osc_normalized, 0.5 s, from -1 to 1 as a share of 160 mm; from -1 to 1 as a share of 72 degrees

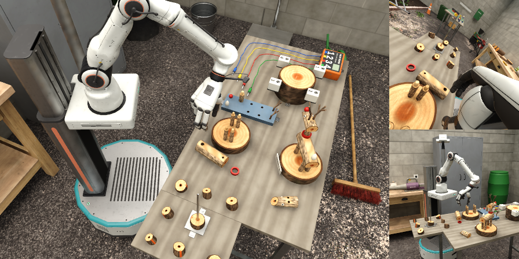R 520 -82 964, -1 0 -100, -58 -82 1, 67, tips 21 23 177, 33 111 178, 9 110 178, -14 57 94, -31 55 84. Base. Camera 450 -928 2026, 0 60 -80, 100 -1 0

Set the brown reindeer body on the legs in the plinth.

[0.002, -0.016, -0.002, 0.000, 0.000, 0.000, 0.02, 0.000, 0.000, 0.000, 0.000, 0.000, 0.000, 0.000, 0.000, 0.000, 0.000, 0.000, 0.000, 0.000, 0.000, 0.000, 0.022, -0.626, 0.000]
